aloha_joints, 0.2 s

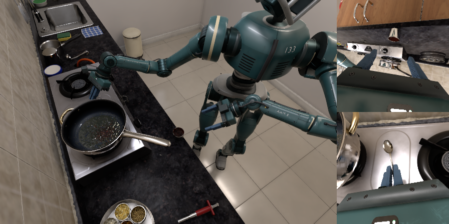R joints -7 40 61 88 43 -79 161, 312 -731 142, 57 -34 -75, -50 -87 0, 6. L joints 77 12 -107 122 20 -45 65, 297 -166 145, 24 -78 -57, 95 30 -1, 85. Torso joints 480. Camera 790 -229 819, -58 -14 -80, -25 97 2
[1.343, 0.211, -1.863, 2.130, 0.349, -0.788, 1.142, 0.77, -0.130, 0.704, 1.066, 1.542, 0.747, -1.380, 2.810, 0.06, 0.480]

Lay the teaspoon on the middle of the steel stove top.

[1.343, 0.211, -1.863, 2.130, 0.348, -0.788, 1.142, 0.77, -0.109, 0.689, 1.070, 1.537, 0.729, -1.385, 2.790, 0.00, 0.480]
